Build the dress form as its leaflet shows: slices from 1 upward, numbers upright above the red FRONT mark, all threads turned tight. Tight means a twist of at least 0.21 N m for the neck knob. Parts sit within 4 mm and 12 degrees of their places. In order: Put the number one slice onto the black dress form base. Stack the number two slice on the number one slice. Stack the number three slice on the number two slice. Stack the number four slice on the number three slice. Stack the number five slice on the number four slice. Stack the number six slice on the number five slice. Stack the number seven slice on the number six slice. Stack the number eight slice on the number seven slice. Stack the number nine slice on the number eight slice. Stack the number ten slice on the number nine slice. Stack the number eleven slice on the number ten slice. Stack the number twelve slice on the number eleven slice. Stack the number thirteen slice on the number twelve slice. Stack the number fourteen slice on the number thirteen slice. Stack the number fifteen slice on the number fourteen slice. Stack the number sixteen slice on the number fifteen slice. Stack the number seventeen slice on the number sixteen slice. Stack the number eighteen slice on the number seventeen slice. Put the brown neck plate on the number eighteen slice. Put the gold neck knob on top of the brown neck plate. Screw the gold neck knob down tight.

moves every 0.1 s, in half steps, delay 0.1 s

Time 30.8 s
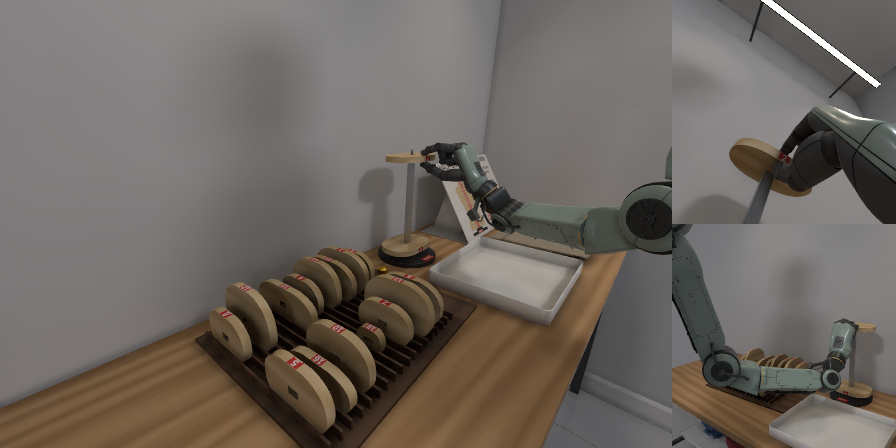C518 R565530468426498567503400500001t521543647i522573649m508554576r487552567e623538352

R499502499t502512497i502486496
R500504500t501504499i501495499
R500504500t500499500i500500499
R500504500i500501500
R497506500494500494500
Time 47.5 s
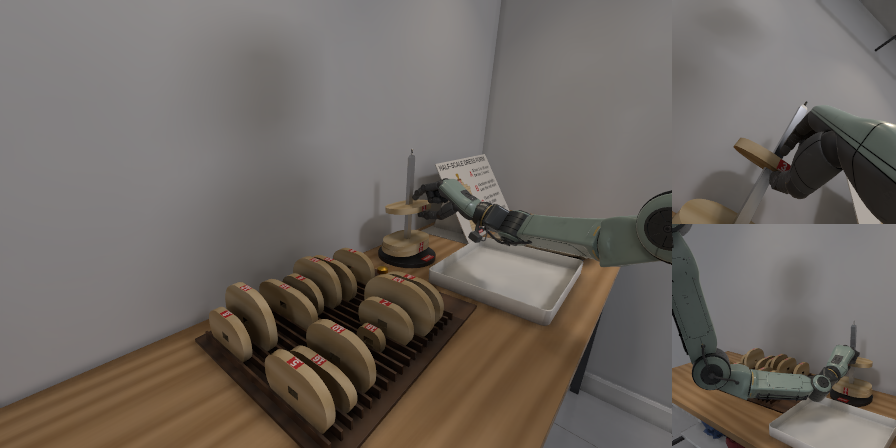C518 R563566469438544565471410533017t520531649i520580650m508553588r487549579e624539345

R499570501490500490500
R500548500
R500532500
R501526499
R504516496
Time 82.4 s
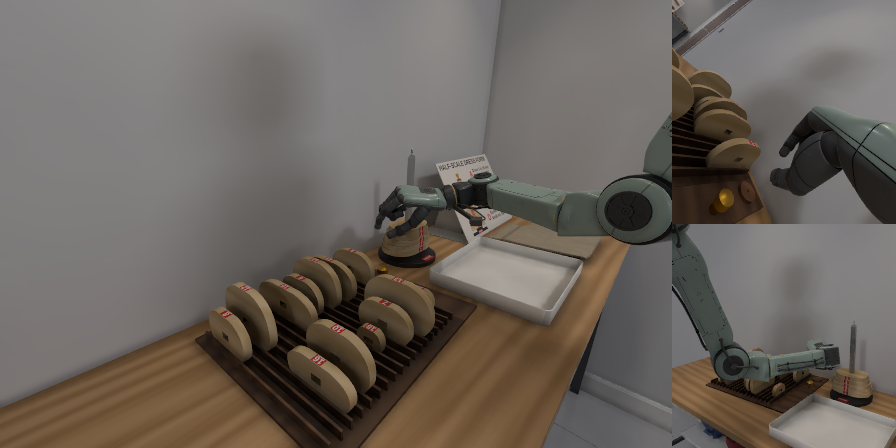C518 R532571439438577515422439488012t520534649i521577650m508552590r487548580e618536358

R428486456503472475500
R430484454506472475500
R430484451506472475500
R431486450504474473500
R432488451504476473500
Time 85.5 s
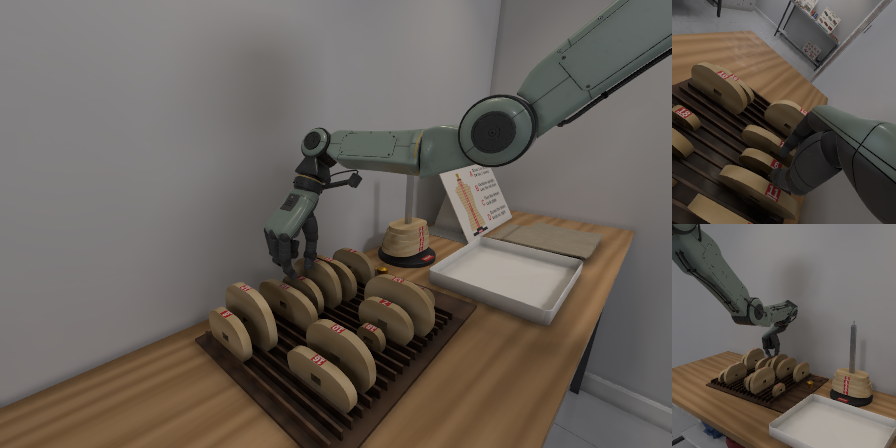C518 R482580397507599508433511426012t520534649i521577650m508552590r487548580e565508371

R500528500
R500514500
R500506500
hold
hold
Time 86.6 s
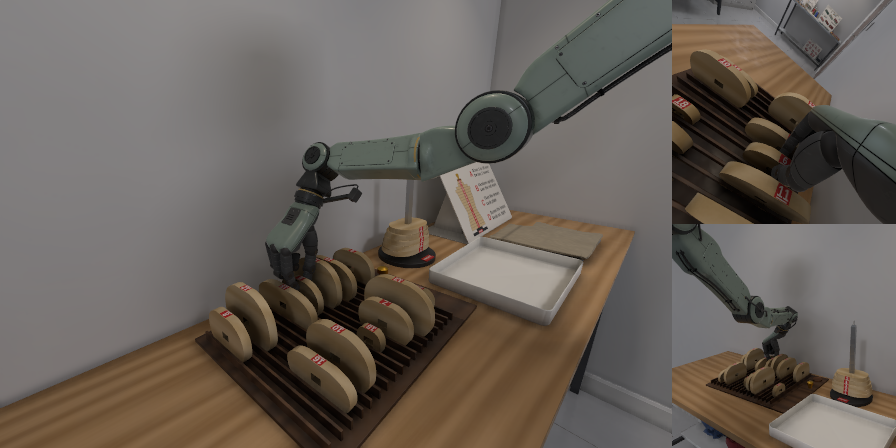C518 R482585397507599508433511426004t520540649i521573651m508552590r487548580e564507371

Rt500507497i501492497m500500499r500500499
Rt501515495i502485494m500500496r500500497
Rt502522492i503480492r500500496
R500494500m500500496r500500496
R500486500m500500496r500500497
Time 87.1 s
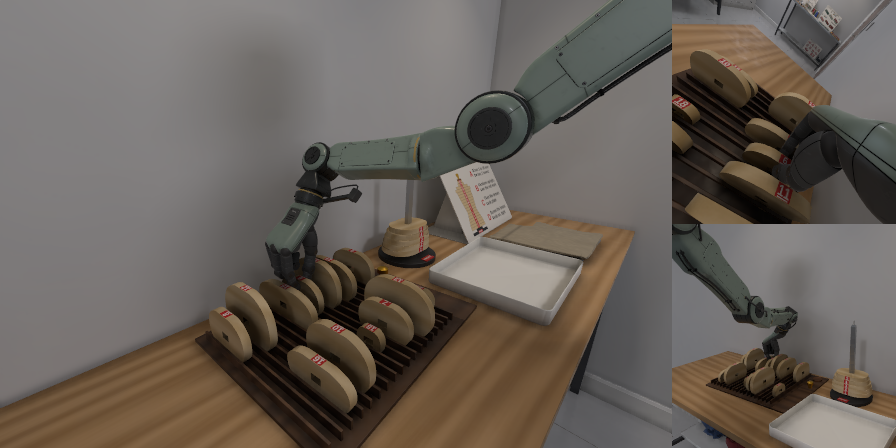C518 R482585397507599508433510426001t520542648i521571650m508552586r487548576e564507371

R501476501m500500496r500500497
R501462501m500500496r500501497
R499450501500500503500
R496446504499502507500i504479492m500500496r500501497
R497446511497506511500
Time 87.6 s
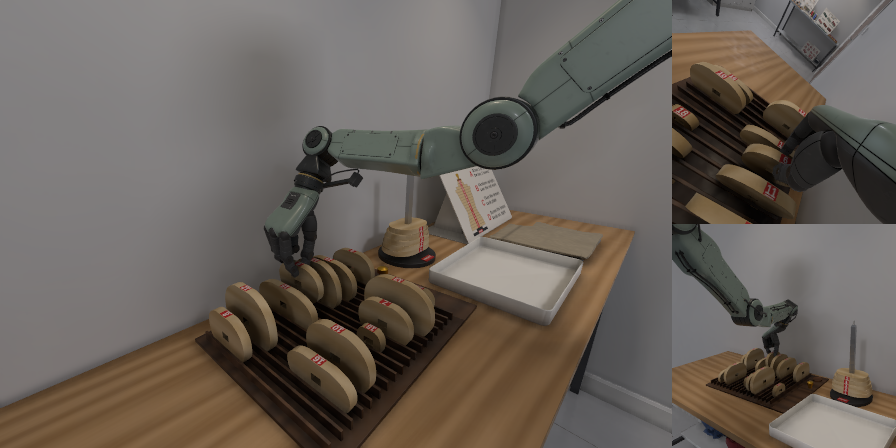C518 R482575397505600508433509426001t519542648i521571650m508553581r487549572e566509370

R497444520498508516500m500500497r500501497
R500444525497512520500m500501498
R505446531497512523500
R511448537497514525500t504519493m500501499r500502499
R515448541497516528500
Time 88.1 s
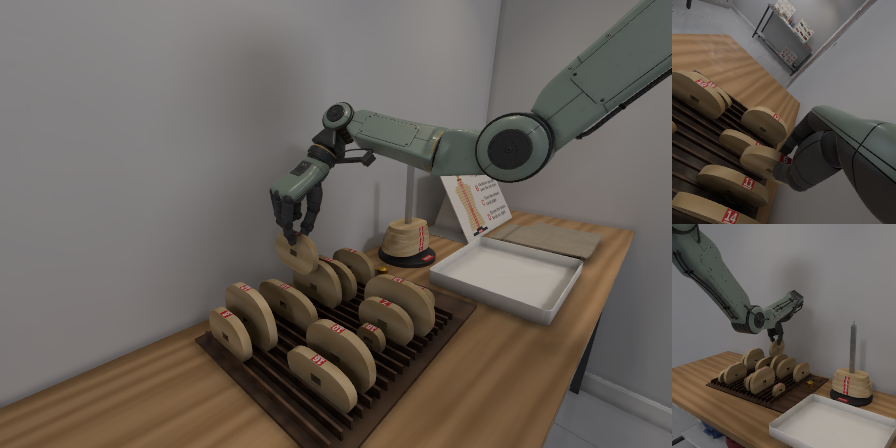C518 R481558405485599506425493434001t519542648i522571651m508554576r487551568e575516371

R522450545497516531500
R529450547497516534500
R535452550497518534500
R542456551497518534500
R548458551497518534500
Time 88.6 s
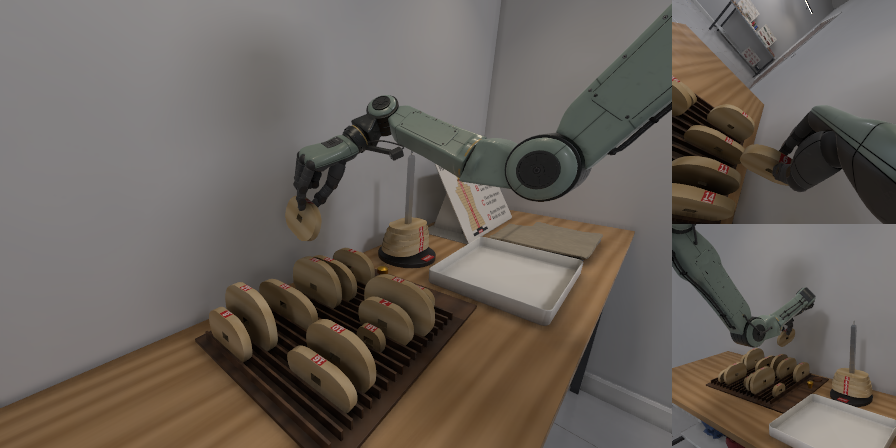C518 R487546416459591508421470446001t519542648i523571651m508554576r487552567e587522371

R551460551498520533500
R553462551498520533500
R559464551498520533500
R562466551498520533500
R563468553498520533500t505519494
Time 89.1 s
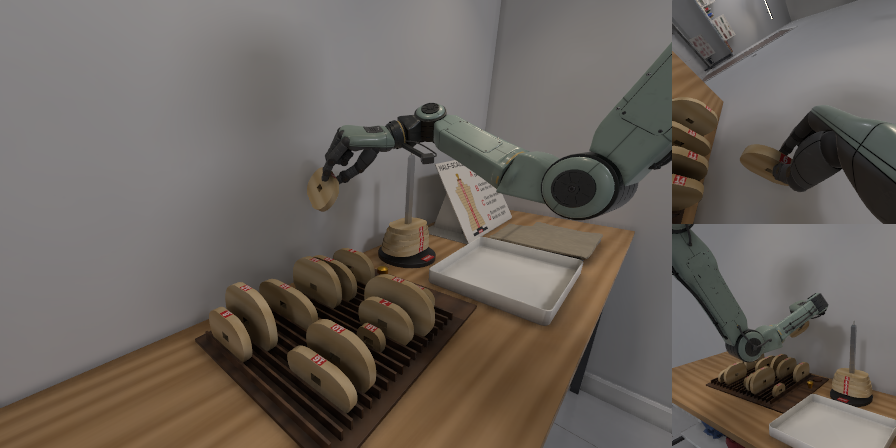C518 R501534431435575516426445461001t519542648i523571651m508554576r487552567e602529368

R563470553497520531500
R563472553497522531500
R562474551497522531500
R563476550497522531500
R563478550497524531500
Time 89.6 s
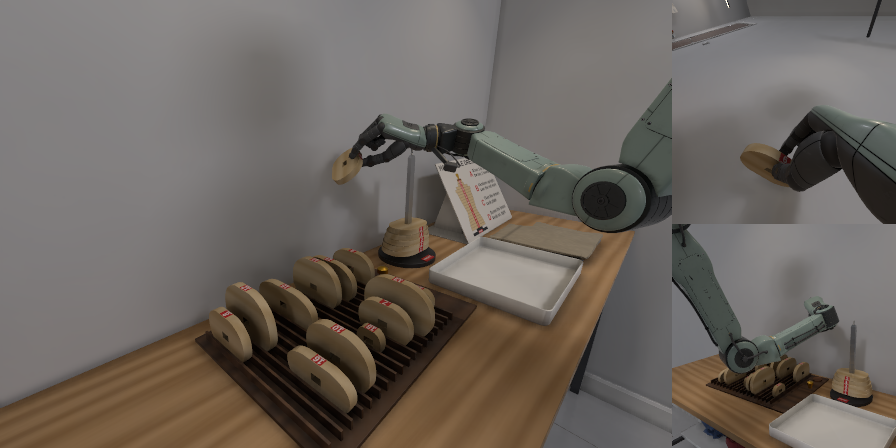C518 R520524447420551530442422478001t520542648i523571651m508554576r487552567e614534363

R563480547497524531500
R563484544497524531500
R562484540497524528500
R562486534496526527500
R563490530496526527500
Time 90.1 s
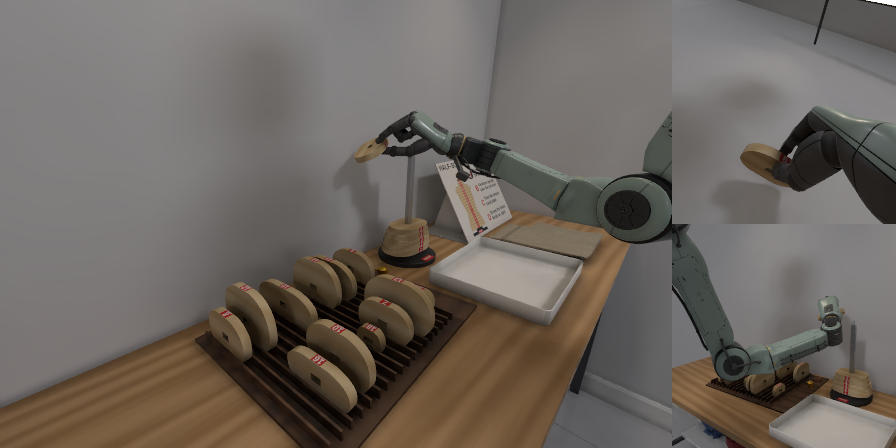C518 R538518459417530548462408492001t520542648i523571651m508554576r487552568e620536356

R563492524497524525500
R561494522496522524500
R558498516496522521500
R555502513497522520500
R549506510496520518500
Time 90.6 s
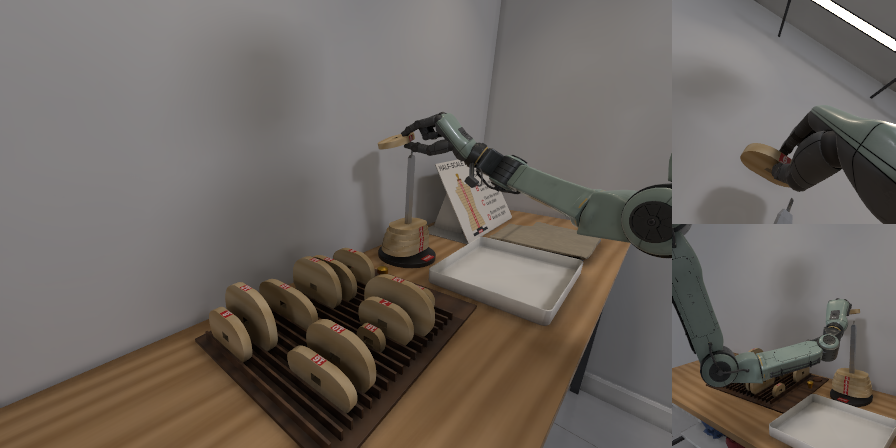C518 R554516465423516562481402502001t520542648i523571651m508554576r487552567e623538350

R542508509496516516500
R532510507496514510500
R521512507497510506500
R510510504499506504500
R504508501
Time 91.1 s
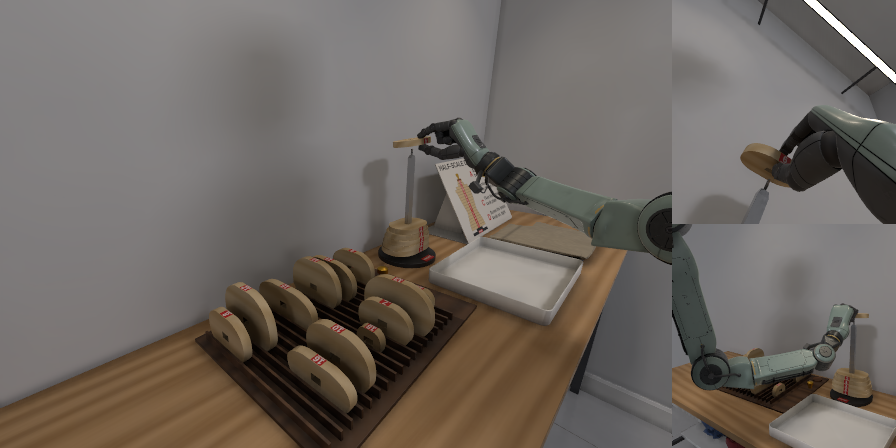C518 R563518468430511571492401507001t520542648i523571651m508554576r487552568e624539345

R503502500499502501500
hold
hold
hold
R497504500503500506500
R499508501506502511500
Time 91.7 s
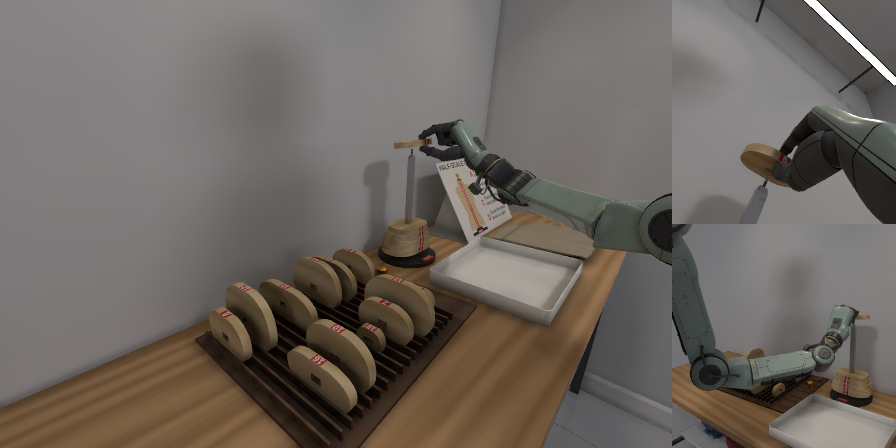C518 R564519468431511572493401508001t520542648i523571651m508554576r487552568e624539344

R499508501504502513500
R499510501504502513500
R500516500
R501524501
R501526501
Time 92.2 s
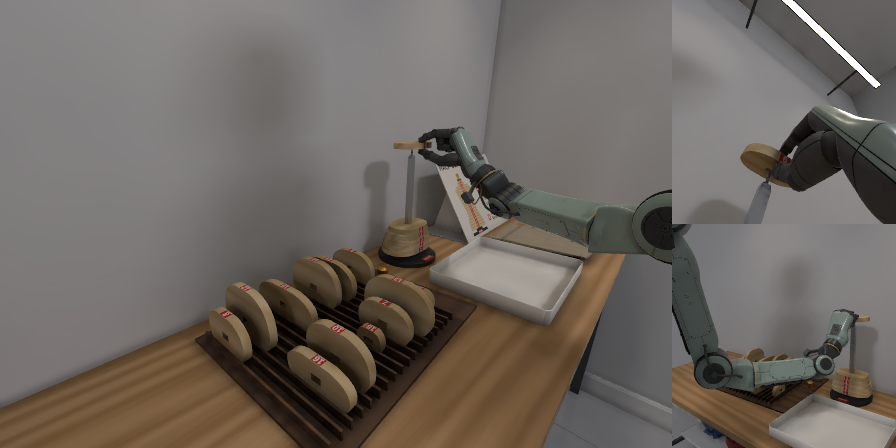C518 R564521468432501573503400504001t520542648i523571651m508554576r487552568e623539346

R500528500
R500528500
R499524499t505519494
R500514500
hold
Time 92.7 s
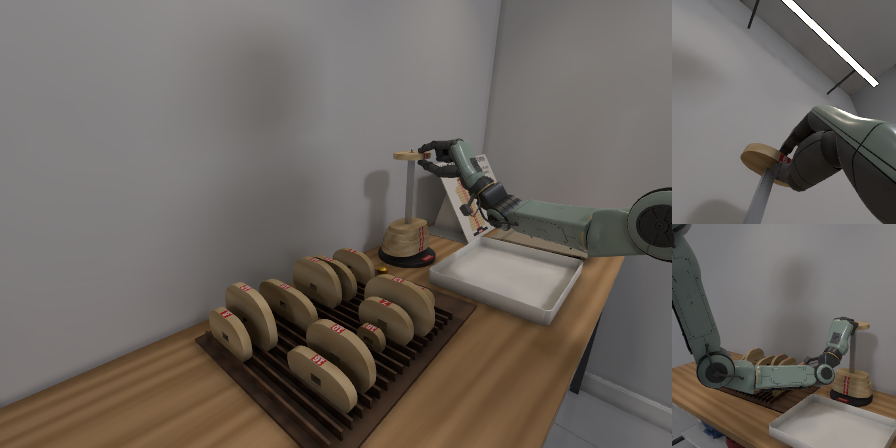C518 R564529469432501573503400504001t521542648i523571651m508554576r487552568e623538348

hold
hold
R499504499t502510497i501489496
R499506499t499500500i500499500
R500504500t500499500i500501500
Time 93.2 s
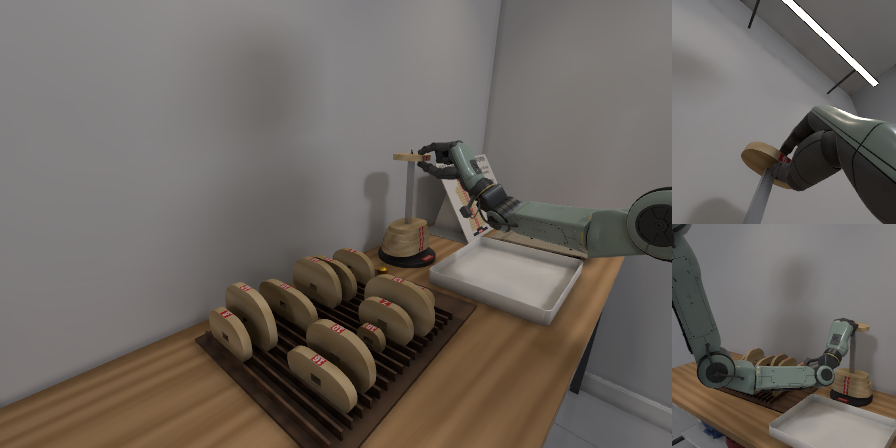C518 R564530469432501573503400504002t522542649i522571651m508554576r487552568e623538348

R500504500
R499506501496500496500t501500500i500501500
R499510501492500491500t501499500
R499520501490500490500t500495500i499505500m500500501r500500501
R499532501490500490500t499494499i499505499m500501504r500498505
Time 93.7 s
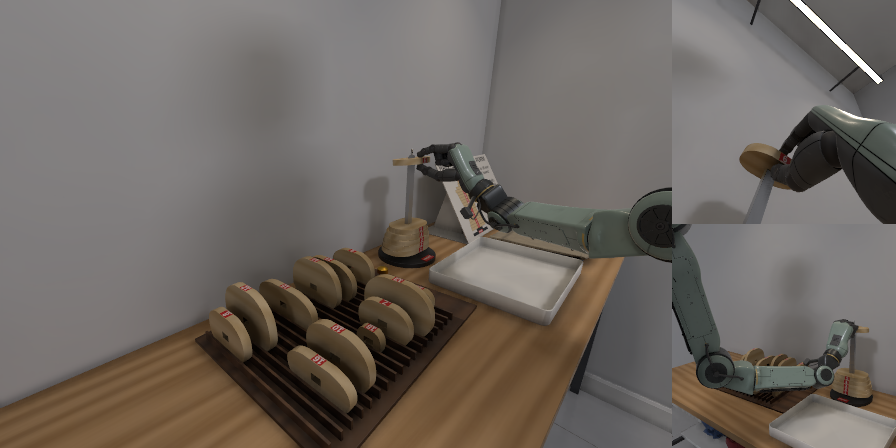C518 R563532469432506573499400507005t522540649i522574651m508554576r487552568e623539347

R499546501489500491500t498494499m500500506r500499506
R497560503487500490500i499501500m500498508r500499506
R497574503489500489500t498499500i499500500m500499505r500499506
R497582503490500490500t499501501r500498505
R497584503490500490500t500502501m500500503r500498504
